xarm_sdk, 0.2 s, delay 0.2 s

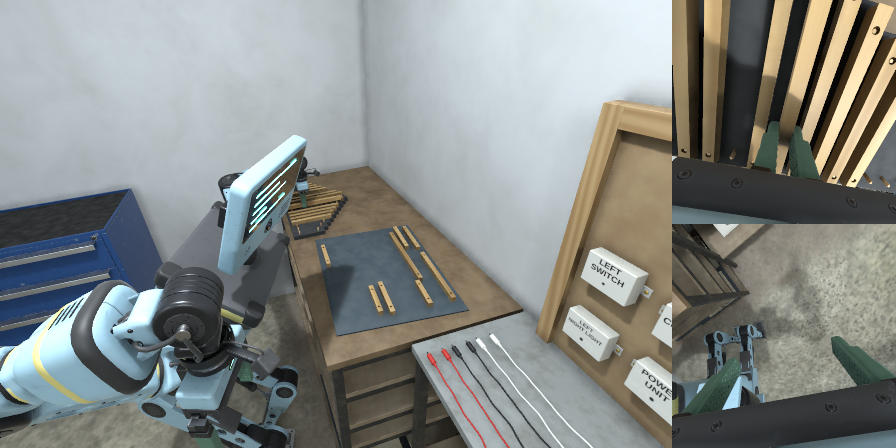R 272 -418 284, 0 0 -100, 0 -100 0, 110. L 166 719 52, 0 -1 -100, 34 -94 1, 14. Base. Camera 486 -699 759, -11 86 -50, 99 8 -8
right.set_servo_cartesian([271.8, -418.3, 283.5, -179.9, -0.1, -0.1])
right.set_gripper_position(850)
left.set_servo_cartesian([166.3, 719.4, 52.5, 179.5, 0.1, 19.7])
left.set_gripper_position(107)
base.move(0.0, 0.0, 0.0)

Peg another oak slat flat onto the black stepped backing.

right.set_servo_cartesian([271.6, -418.4, 283.5, -179.9, -0.1, -0.1])
left.set_servo_cartesian([166.9, 718.8, 32.6, 179.5, 0.1, 19.7])
left.set_gripper_position(0)
base.move(0.0, 0.1, 0.0)
